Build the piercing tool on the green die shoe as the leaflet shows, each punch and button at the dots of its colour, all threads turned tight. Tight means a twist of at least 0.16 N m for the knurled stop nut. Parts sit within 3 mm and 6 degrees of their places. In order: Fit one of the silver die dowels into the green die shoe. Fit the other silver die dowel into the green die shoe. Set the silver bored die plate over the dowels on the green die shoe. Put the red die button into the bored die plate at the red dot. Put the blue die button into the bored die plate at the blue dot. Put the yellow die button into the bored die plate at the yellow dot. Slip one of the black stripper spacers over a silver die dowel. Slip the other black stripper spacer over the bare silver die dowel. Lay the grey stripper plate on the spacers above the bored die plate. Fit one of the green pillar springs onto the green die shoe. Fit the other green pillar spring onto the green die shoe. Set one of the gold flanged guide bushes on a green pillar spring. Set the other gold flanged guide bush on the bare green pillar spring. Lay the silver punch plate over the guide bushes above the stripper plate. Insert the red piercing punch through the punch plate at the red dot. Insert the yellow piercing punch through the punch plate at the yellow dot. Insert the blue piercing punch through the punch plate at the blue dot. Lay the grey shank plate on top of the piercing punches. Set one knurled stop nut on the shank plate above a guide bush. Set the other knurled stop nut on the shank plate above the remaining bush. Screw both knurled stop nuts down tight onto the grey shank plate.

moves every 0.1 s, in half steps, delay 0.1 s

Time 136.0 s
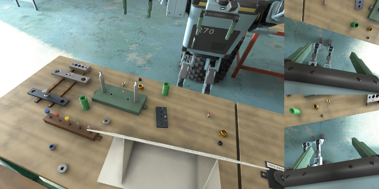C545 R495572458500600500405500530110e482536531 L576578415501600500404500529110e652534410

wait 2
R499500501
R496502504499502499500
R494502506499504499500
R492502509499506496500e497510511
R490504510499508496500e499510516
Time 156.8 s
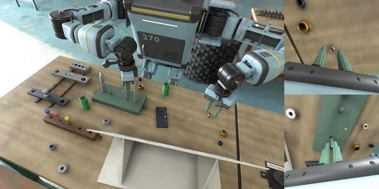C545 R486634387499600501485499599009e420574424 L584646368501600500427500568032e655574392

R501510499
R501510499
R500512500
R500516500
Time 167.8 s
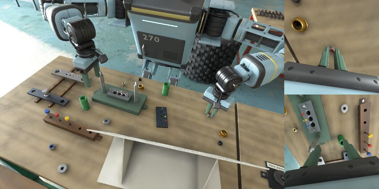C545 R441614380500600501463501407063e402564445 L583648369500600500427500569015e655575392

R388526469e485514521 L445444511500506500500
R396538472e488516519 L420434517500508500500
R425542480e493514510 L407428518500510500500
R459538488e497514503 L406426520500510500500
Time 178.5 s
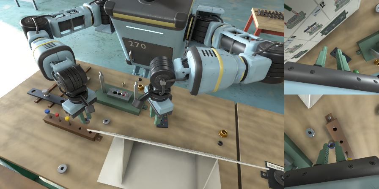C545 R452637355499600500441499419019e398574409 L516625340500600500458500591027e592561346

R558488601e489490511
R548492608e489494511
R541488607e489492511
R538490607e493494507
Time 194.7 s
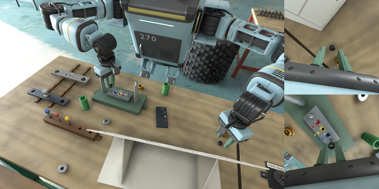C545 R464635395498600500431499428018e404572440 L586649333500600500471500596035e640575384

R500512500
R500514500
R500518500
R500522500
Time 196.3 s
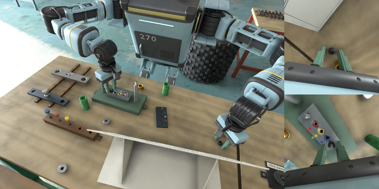C545 R463636394498600500431499428030e404574440 L586655334500600501471500596021e640577384

R472434451 L500500500
R455444434e507468496
R438458429
R419472446
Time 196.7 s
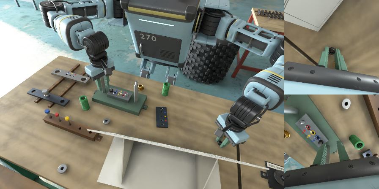C545 R455626382499600500431499428030e404568439 L586655333500600500471500596018e640576384

R403482470 L497498503
R394484489 L490482507
R392488499e468492547 L478462512500502500500
R395490504 L454444525500504500500
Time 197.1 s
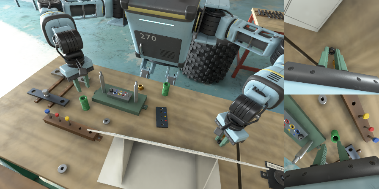C545 R430622379499600501431500428030e399567447 L583649335500600500471500596018e640575384

R405492503 L433432538500506500500
R431506502 L420426545500506500500e476468482
R462518502 L417426545500506500500
R484514502 L417426545501506499500
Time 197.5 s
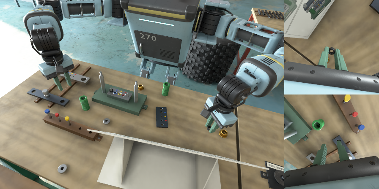C545 R418623380500600501431500428030e395568453 L568635344500600500475500597018e635569380

L420426545503506500500
L420430545501506501500
R501500499 L416432546500508500500e443460472
L410438549500508500500e433458474
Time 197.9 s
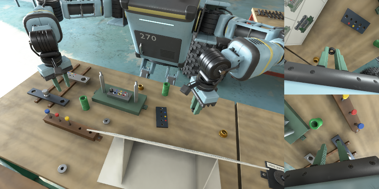C545 R417624380499600501431500428030e395569453 L550620353501600500480500598018e624562375

L406444551500506500500e425462474
L405456552501506501500e419466477
L402462552501508501500
L400474554500508500500
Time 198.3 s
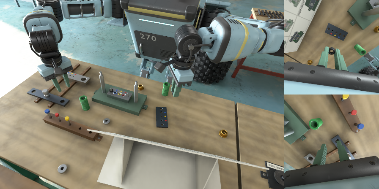C545 R417623380499600500431500428030e395569453 L530610365501600500485500599018e607554370

L398482557500508500500
L396490555501508501500e397482494
L396498555501508501500e395484501
L398502557499508501500e393492507
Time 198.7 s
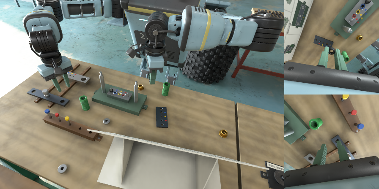C545 R417624380499600501431500428030e395569453 L507607377501600501491499600018e584550368

L399510555499508501500e397500511
L413540546501506501500e408516511
L435574535501504501500
L466600517
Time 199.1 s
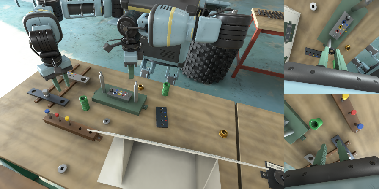C545 R417624380499600501431500428030e395569453 L488618388501600501496499600018e564554371

L490604504
L501586499
L501558499e494528497
L500528500e497506500
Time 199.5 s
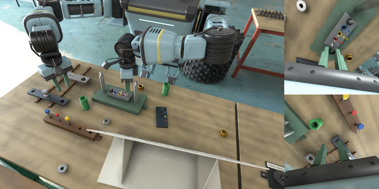C545 R417624380499600501431500428030e395569453 L488634388500600501496499600018e561564369

Le500500500
hold
L501500499
R500500500
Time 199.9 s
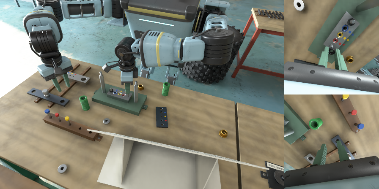C545 R417624380499600501431500428030e395569453 L488635388500600501496499600018e561564369

L500500500
L500502500
L501504501
L501508501
L500510500
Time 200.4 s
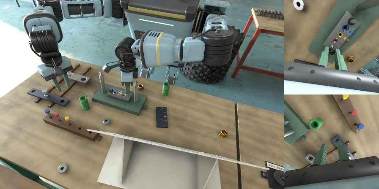C545 R417624380499600501431500428030e395569453 L488636388500600501496499600018e561564369

L500512500
L500512500
L500516500
L500520500
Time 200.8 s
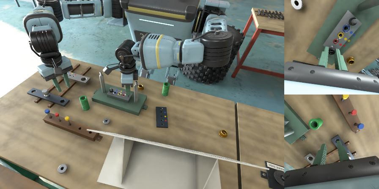C545 R417624380499600501431500428030e395569453 L488639388500600501496499600018e561566369

L500524500
L500524500
L500518500
L500508500
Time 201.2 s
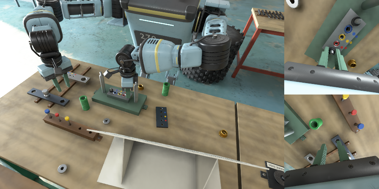C545 R417624380499600501431500428030e395569453 L488643388500600501496499600018e560569369

hold
hold
L500502500500500500512
hold
hold
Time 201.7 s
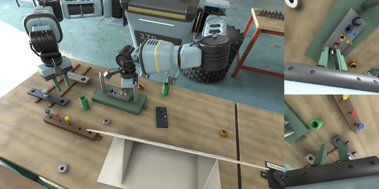C545 R417624380499600501431500428030e395569453 L488644388500600500496500600030e560569369

hold
L500486500
L500464500
L500436500e510460501
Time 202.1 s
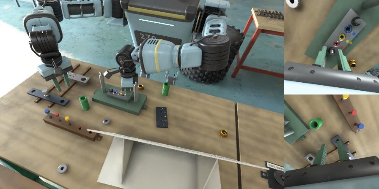C545 R417624380499600501431500428030e395569453 L488640388500600500496500600030e561568369

L501410501e510446504
L503394500500502500500e514442505
Re500502500 L504388499500506500500e514444508
L518408490500522500538e524456504
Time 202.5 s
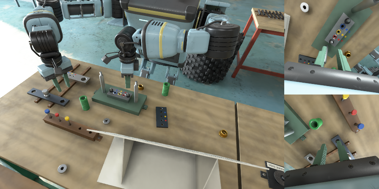C545 R417624380499600500431500428030e395569453 L488618388500600500498500600030e563555370

L542448477501550499500e547484492
L560482467501568499500e565504485
L565498465500572500500
L563512467499574499500
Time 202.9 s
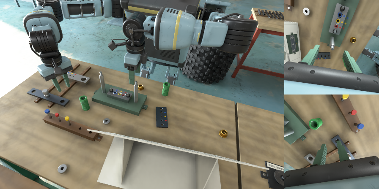C545 R417624380499600501431500428030e395569453 L499612382500600501541499591068e576555368

L562520465499574499500
L560542464500574500500e568532491
L560566464500572500500e562538493
L559582468500570500500
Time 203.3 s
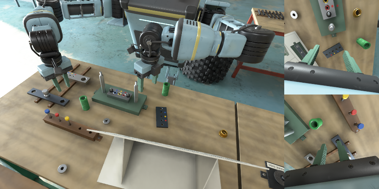C545 R417624380499600500431500428030e395569453 L512620374500600501582499557068e589562366

L558592470499568499500
L555596470499566499500
L552592470500564500500
L542580477500550500500e537534505
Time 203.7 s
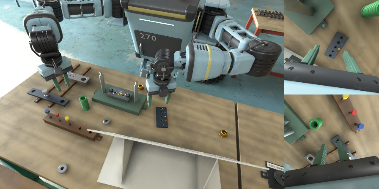C545 R417624380499600501431500428030e395569453 L524640368501600501599499511068e601574366

L525562486500530500500
L510536493500514500500
L503514497
hold
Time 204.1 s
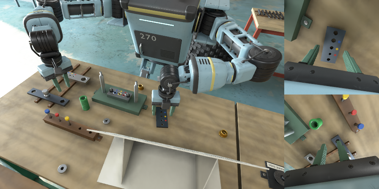C545 R417624380499600500431500428030e395569453 L528649366501600501600499496068e603577366

hold
L499510501
L499522501
L500526503
L501522501
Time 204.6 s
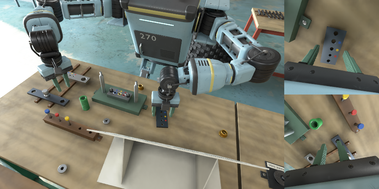C545 R417624380499600501431500428030e395569453 L528652366501600501600499497068e603579366

L500514500
L500506500500502500474
hold
hold
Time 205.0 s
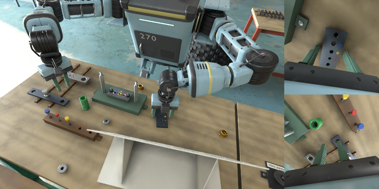C545 R417624380499600501431500428030e395569453 L528655366501600501600499496052e603580366

hold
L499496501500498500500
L494478506500494500500
L489454514500490500500
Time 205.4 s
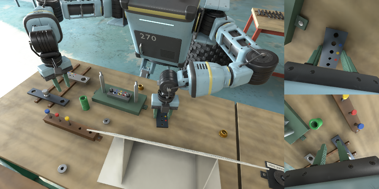C545 R417624380499600501431500428030e395569453 L528654367501600501600499498052e602580366

L476426530500480500500
L465406544500470500500e472452495
L460398553500464500500e463444495
L460398553500462500500e458444498
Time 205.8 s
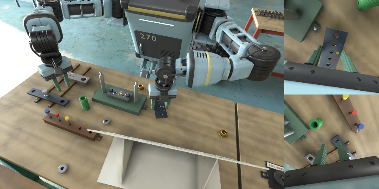C545 R417624380499600501431500428030e395569453 L522638373500600501599499514052e597571365

L460400553500462500500e455446501
L458400551500462500500e448442505
L448406550500458500500e439438508
L434416545500452500500
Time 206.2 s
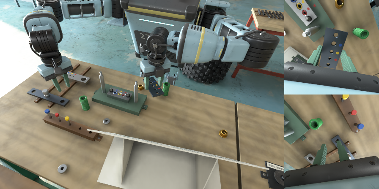C545 R417624380499600501431500428030e395569453 L512614386501600500589499546052e586558366

L414438537500444500500
L396458524500436500500
L387484513501432501500e394478528
L390510504501436501500e400492531
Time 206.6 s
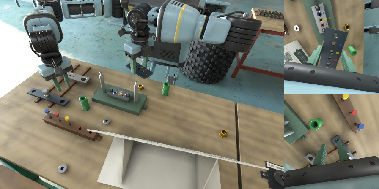C545 R417624380499600501431500428030e395569453 L494605392501600501564499577052e565551371

L412550501499450501500e420518522
L442584499499468501500e446542509
L472606498499484501500e469554500
L493610496e487558493
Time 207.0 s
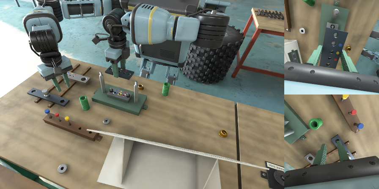C545 R417624380499600501431500428030e395569453 L477618392501600501536499593052e551558374

L500586497e498544493
L503560500e499530496
L501528501e499514499
L500506500e500502500
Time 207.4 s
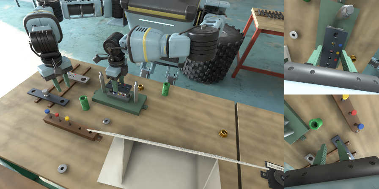C545 R417624380499600501431500428030e395569453 L477635392500600500535500594052e550565374

hold
L503500500
hold
L501502499
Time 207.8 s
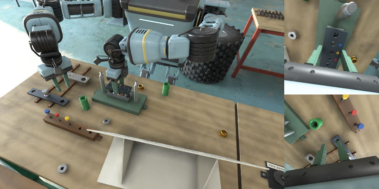C545 R417624380499600501431500428030e395569453 L477635392500600500536500593052e550565374

L500506497501500501500
L500510497
L500510500
L500510500
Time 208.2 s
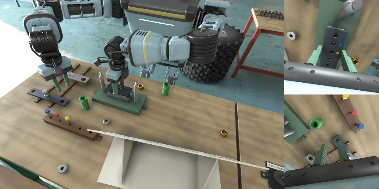C545 R417624380499600501431500428030e395569453 L477637392500600501535499594052e551567373

L499512501
L500516500
L500518500
L500512500
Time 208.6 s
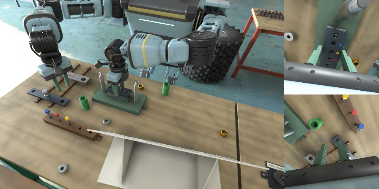C545 R417624380499600501431500428030e395569453 L477641392500600501536499593052e550569373

hold
hold
L501502501500500500511
hold
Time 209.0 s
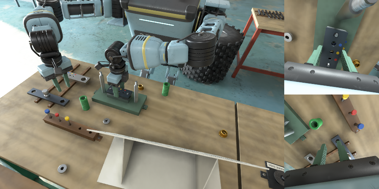C545 R417624380499600501431500428030e395569453 L477641392500600501536500593054e550569373

hold
hold
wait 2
R510504498500500500520 L500488500
R530512495 L503466500
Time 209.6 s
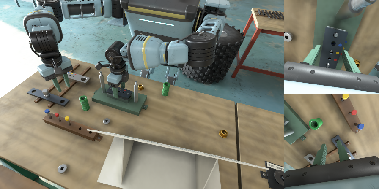C545 R417624380499600501431500428031e395569453 L477641392500600501536500593063e551569373

R555522492 L521450515
R576526488e521504464 L551452539e538458490
R576528488e522504463 L576462554500500500487e549458489
R556526491e519508471 L590472562e555466484
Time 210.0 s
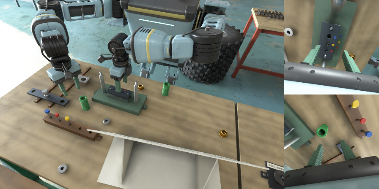C545 R432629377499600501431500428050e399571446 L487631399500600500535500593056e558561371

R530520495 L598480557e561478486
L607490545500500497500e571482485
R503502500 L612498525e582490485
L617504505e603498486
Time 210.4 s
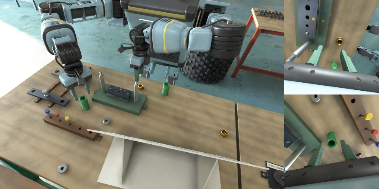C545 R435632376499600500431500428050e401572444 L509628408500600500536500593050e573557368

L616510490e616504490
L611512480e620504500
L590518482
L556524488
